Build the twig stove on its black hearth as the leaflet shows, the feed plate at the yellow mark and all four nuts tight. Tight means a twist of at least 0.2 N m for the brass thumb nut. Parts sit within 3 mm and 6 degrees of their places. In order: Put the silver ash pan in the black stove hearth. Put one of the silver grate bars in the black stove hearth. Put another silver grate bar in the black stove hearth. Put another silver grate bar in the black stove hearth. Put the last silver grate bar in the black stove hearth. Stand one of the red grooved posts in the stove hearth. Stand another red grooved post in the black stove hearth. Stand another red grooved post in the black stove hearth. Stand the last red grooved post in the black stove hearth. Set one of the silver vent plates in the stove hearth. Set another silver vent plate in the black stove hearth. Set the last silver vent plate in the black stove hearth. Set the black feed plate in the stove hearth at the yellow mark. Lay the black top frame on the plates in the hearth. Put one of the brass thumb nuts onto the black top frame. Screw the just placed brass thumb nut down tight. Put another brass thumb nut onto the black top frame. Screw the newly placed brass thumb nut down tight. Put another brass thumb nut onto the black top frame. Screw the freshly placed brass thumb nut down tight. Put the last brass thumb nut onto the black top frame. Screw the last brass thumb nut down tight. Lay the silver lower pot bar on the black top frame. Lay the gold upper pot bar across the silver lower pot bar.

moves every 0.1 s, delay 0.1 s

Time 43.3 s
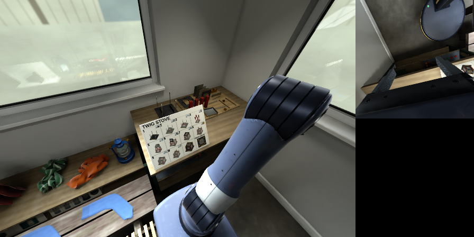C544 R611625342500600500410500457110e549535292

hold
R500497500
R500490500e500491500
R499482500e500482500
R499476500e499478500
R499475500e499479499
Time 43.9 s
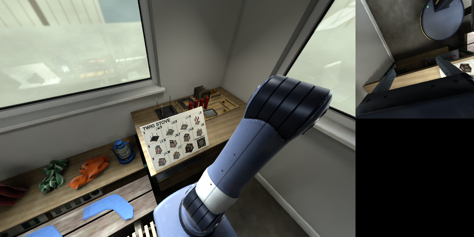C544 R611624342500600500410500457110e548535292

R500477500e499479499
R500480499e500480500
R499481499e500480500
R499484500e501480501
R499491500e502485502
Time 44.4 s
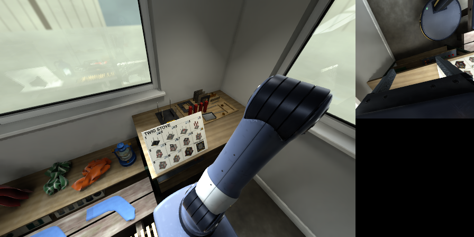C544 R611624342500600500410500457110e548535292

hold
R500499500
hold
hold
hold
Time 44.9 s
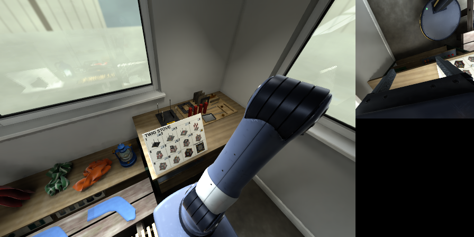C544 R611625342500600500410500457110e549535292

B502497500
B505489501
B510478502
B515468502
B519460502
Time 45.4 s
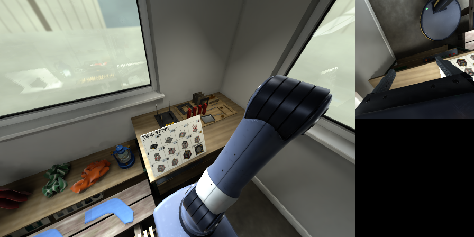C544 R611625342500600500410500457110e549535293

B522453503
B525447504
B527442504
B527442504
B528441504
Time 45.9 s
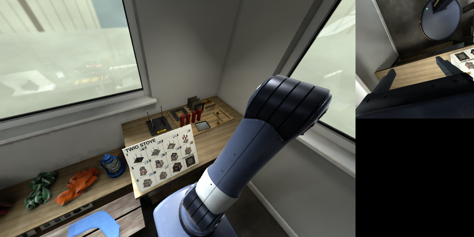C544 R611625342500600500410500457110e549535292

B527442504
B525447503
B522452503
B519459503
B515467502
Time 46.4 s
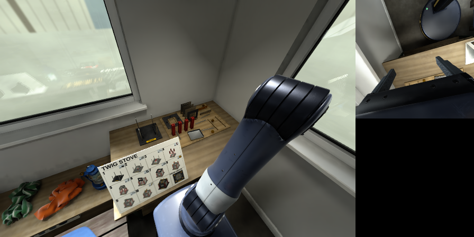C544 R611625342500600500410499457110e548535292

B511477501
B506487501
hold
hold
hold
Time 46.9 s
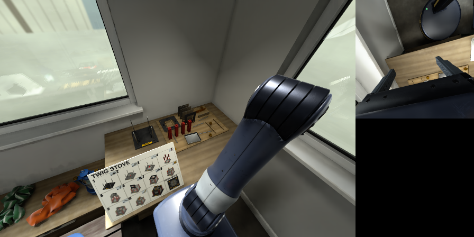C544 R611625342500600500410500457110e548535292

hold
hold
hold
hold
hold
hold
R499499500
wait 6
R493501503
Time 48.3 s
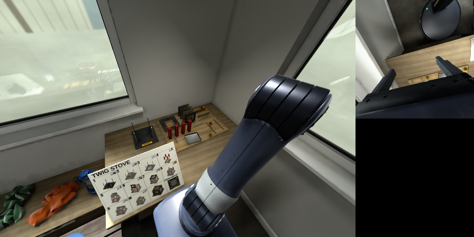C544 R611625342500600500410500457110e548535292

R485503508
R473506516
R464508522
R458509525
R457509526
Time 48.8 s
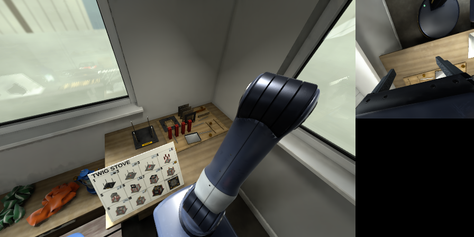C544 R598628350500600500410500457110e544534294

R457509526
R457510526
R457510526
R457510526
R456509527
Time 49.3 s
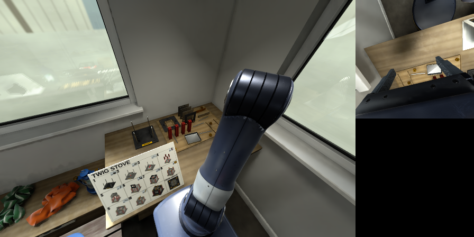C544 R572634366500600499410500457110e537534300

R458509527
R458509527
R458509526
R456510526
R458510526
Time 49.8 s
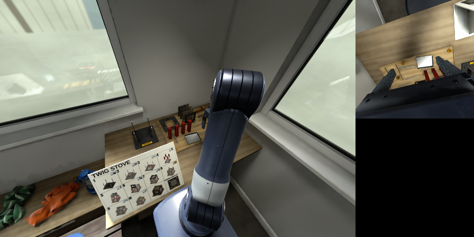C544 R550639379500600499410500457110e532537307

R458509526
R458509526
R458509526
R457509526
R457509526
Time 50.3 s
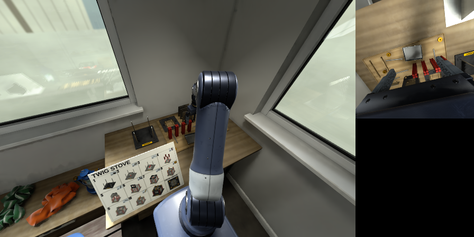C544 R527644393500600499410500457110e525542319

R457509526
R458509526
R458509526
R460509524
R462508523
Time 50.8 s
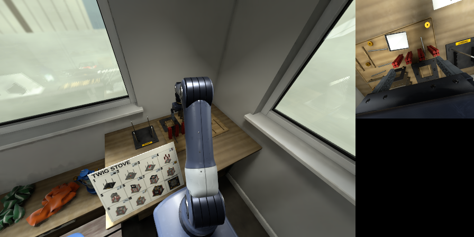C544 R501650409500600499410500457110e513554334

R471506518
R482504511
R492501504
hold
hold
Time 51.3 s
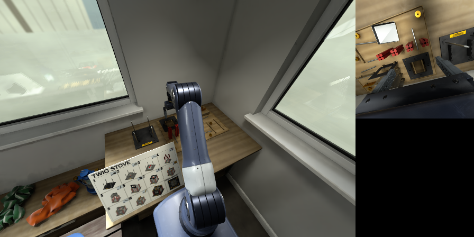C544 R492652415500600499410500457110e508560338

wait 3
R502499499
hold
hold
R501499498
hold
R501499499
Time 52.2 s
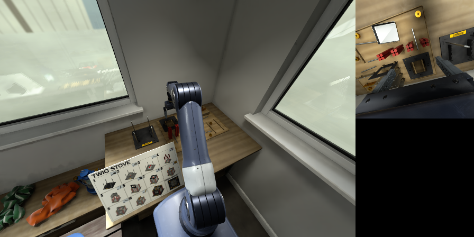C544 R493652415500600500410500457110e509559338

hold
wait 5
R492502498500500500460
R482505497500500500460
R468509495501500500460
R456512494501500500466
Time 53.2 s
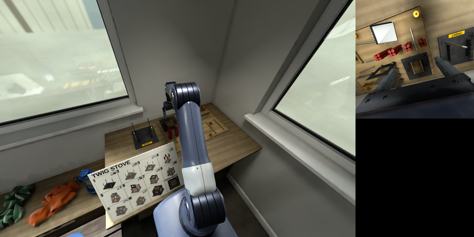C544 R487654414500600500410500457096e505561338

R451514492
R449515492
R449515493
R448515493500501501500
R450515493
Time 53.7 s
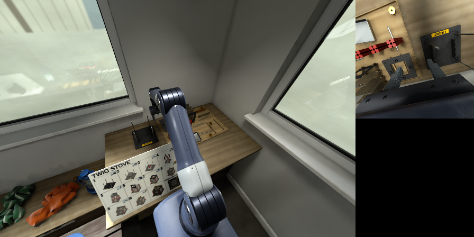C544 R460662411501600500410501457066e490569340

R450516492
R453522493
R458529494
R469537496
R478542497
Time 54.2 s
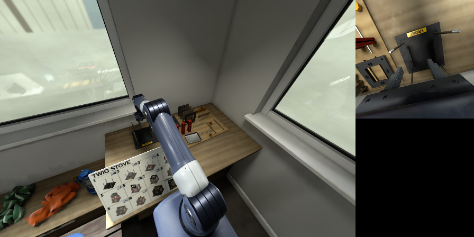C544 R434675407500600500409500458066e476585342

R489535499
R497522499
R500510499
hold
R501499500
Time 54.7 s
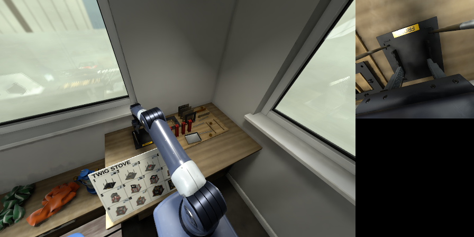C544 R430689407500600500409500458066e473593343

hold
hold
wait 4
R501505499
R501512499
R501518499
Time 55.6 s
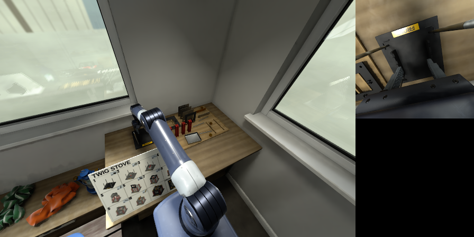C544 R430692407500600500409500458066e473595344

R501520500
R502518499
R502514499500501500525
R501508499
R501504499500500500500
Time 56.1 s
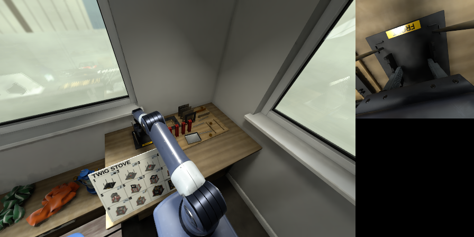C544 R430701406500600500409500459077e472601345

hold
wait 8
R501500498
R502500496
R503500494
R504500493
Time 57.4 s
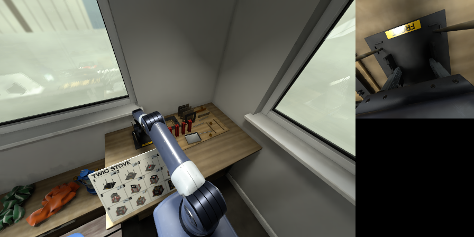C544 R430701406500600500409500459077e473600345

hold
R504500493
hold
hold
hold
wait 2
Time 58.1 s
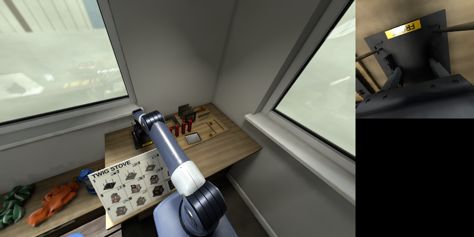C544 R431701406500600501409500459077e473599344

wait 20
R504500492
R505500491
R505500490
R505500490
R505500490
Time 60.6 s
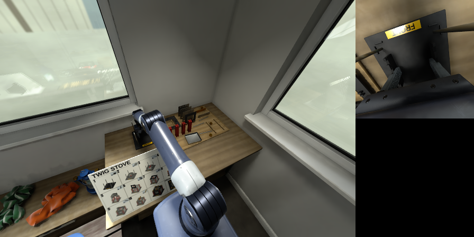C544 R431701405500600501409500458077e473597344

hold
hold
hold
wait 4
R506501491
R509501488
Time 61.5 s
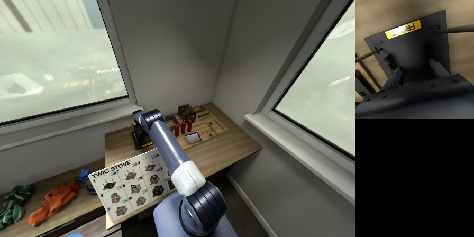C544 R431701404499600501409500458077e473596343

R511501485
R512501485
R512501485
R513501486
R513501486
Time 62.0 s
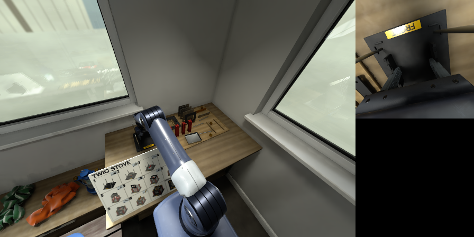C544 R435701399499600502409500458077e474589342

R512501488
R508501492
R504501496
hold
hold
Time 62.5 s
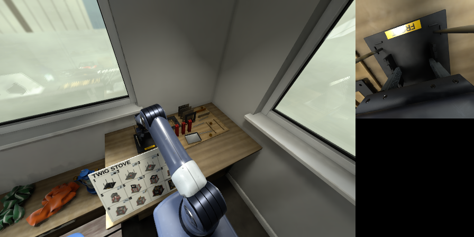C544 R437701398499600502409500458077e475588342

hold
R504501497497500499490
hold
R502499499498501499494
hold
hold
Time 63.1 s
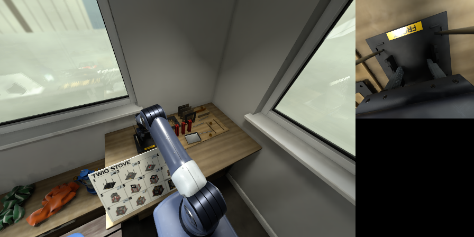C544 R437701397500600500409500459066e475588342

hold
R501491499
R501481499
R501467499
R501456499
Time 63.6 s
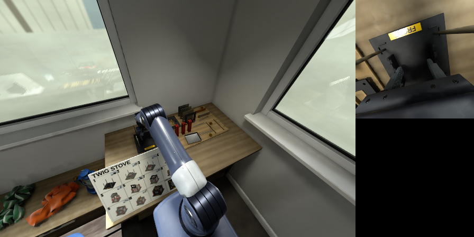C544 R437696397500600500409500459066e476583341

R501448499
R503447499
R510448500
R519452501500500500460
R533464502500501500460
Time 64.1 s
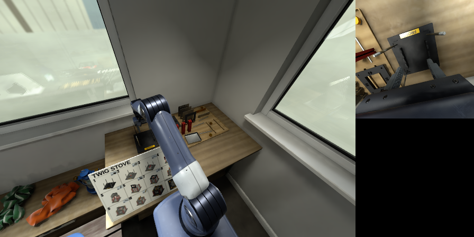C544 R440668397500600500409500459066e482567334

R544477502500501500460
R550491503500501500462
R552501503
R553506503500501500500
R553507503500502500500
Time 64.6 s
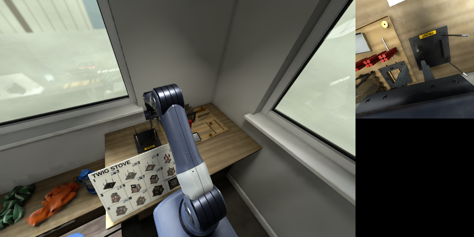C544 R465661399500600500408500460026e496557332

R552508503
R552508502500501499500
R552508503500502499500
R552508503
R553509503500501500500
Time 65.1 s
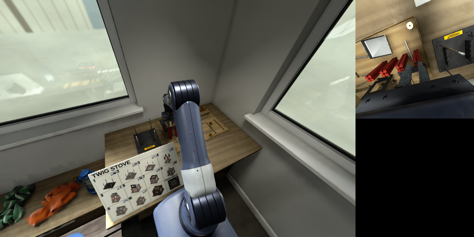C544 R493666401500600500407500463020e510556335

R554508503500501500500
R553508503500502499500
R553508503
R552508503500501500500
R551510503500501500500
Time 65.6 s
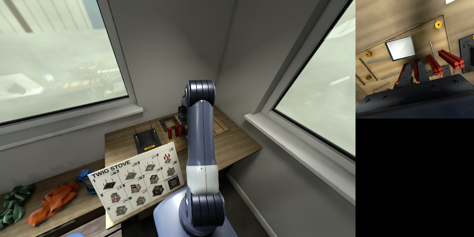C544 R522670403500600500406500465020e524558338

R550516502500502499500
R544523502
R533533502
R522539502
R512533501
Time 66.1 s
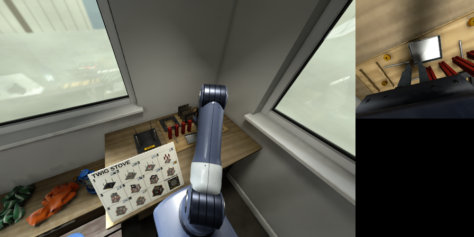C544 R543681405500600499406500467020e533565343

R505521499501501500500
R501510499
R500503499500500500500
hold
hold
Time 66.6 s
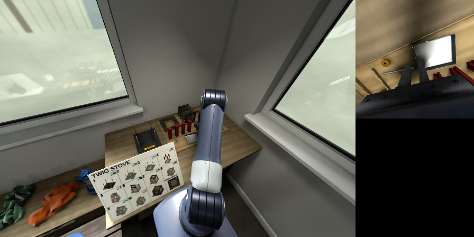C544 R547692405500600499405500467020e536572347

hold
hold
R499499499
hold
R499499499
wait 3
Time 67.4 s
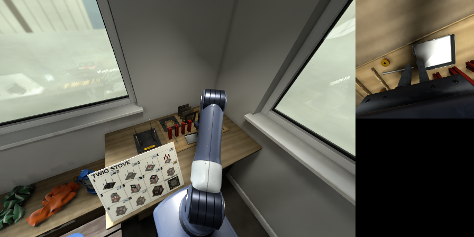C544 R546692405500600500405500467020e536571347

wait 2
R499505499500501500500
R497512499500502500500
R497518499
R498520499501501500500
R500517499
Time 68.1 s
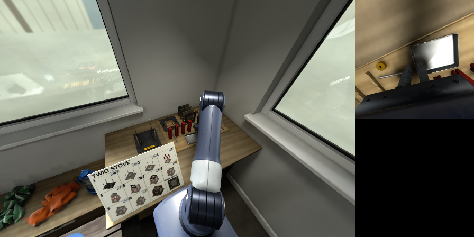C544 R545699405500600500405500469020e536576350

R500514498
R500507499500500500500
hold
hold
R500499499500500500480
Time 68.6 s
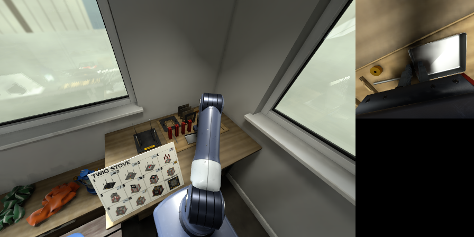C544 R545703404500600500405500470020e536578351

hold
hold
hold
hold
hold
R500491499
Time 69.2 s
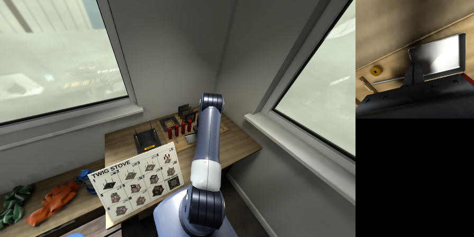C544 R545703404500600500405500470002e536578351

R500481499
R500466499
R500453499
R500447499
R499447498
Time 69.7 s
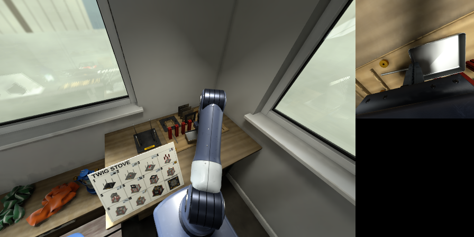C544 R545687404500600500405500470002e535566343

R495450498500502500500
R488455497500505500500
R476466494500510501500
R465479492499514501500
R458488491499516500500
